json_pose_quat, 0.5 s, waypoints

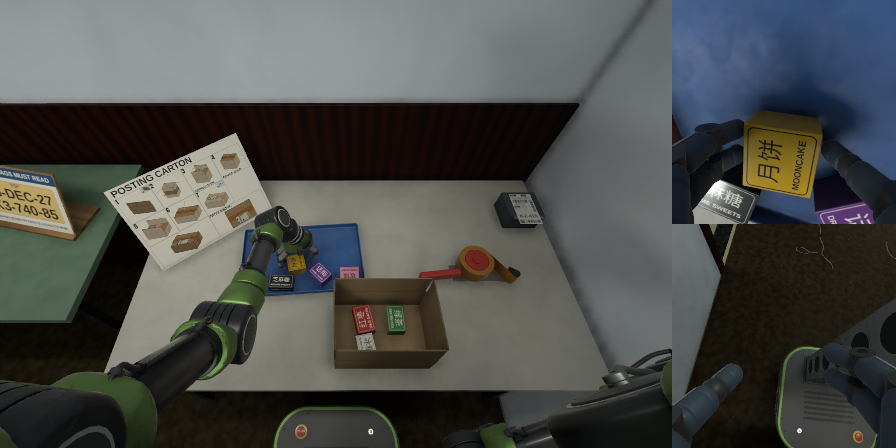R -36 -286 115, -59 2 -81, -19 97 15, 67, tips 0 -43 145, 12 41 146, -12 41 147. L 603 129 33, -4 13 -99, 24 -96 -14, 62, tips 0 40 145, 12 -39 147, -12 -39 147. Base. Head 0 55. Camera 106 -2 959, 57 0 -82, 0 -100 0
{"right": {"position": [-0.036, -0.286, 0.115], "rotation": [0.304, 0.112, -0.945, -0.044], "gripper": 0.067, "thumb": [0.000, -0.043, 0.145], "index": [0.012, 0.041, 0.146], "middle": [-0.012, 0.041, 0.147]}, "left": {"position": [0.603, 0.129, 0.033], "rotation": [0.068, -0.990, -0.124, 0.011], "gripper": 0.062, "thumb": [0.000, 0.040, 0.145], "index": [0.012, -0.039, 0.147], "middle": [-0.012, -0.039, 0.147]}, "base": [0.000, 0.000, 0.000], "head": [0.001, 0.960]}

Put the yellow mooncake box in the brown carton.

{"right": {"gripper": 0.068, "index": [0.012, 0.042, 0.146], "middle": [-0.012, 0.042, 0.147]}, "left": {"position": [0.604, 0.129, 0.029], "rotation": [0.067, -0.990, -0.124, 0.009], "gripper": 0.037, "thumb": [0.000, 0.025, 0.144], "index": [0.012, -0.028, 0.146], "middle": [-0.012, -0.027, 0.146]}, "head": [0.003, 0.960]}
